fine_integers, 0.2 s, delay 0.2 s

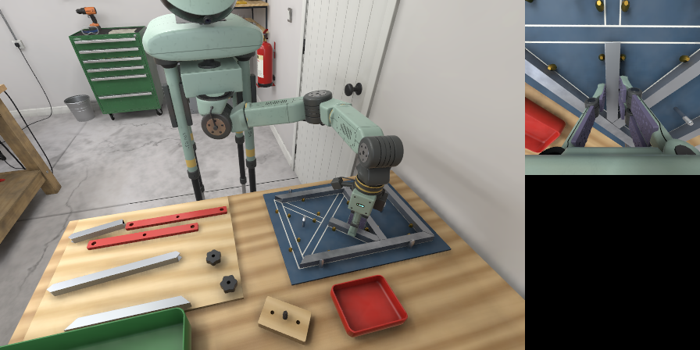R 732 282 885, 0 0 -100, -66 75 0, 20. Base. Camera 1090 -77 1428, -75 21 -63, 28 96 -2
73193,28205,88455,-11000,29414,-31,1973,0,0,0

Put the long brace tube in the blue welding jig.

73202,28203,88272,-10997,29418,-13,3473,2,4,1
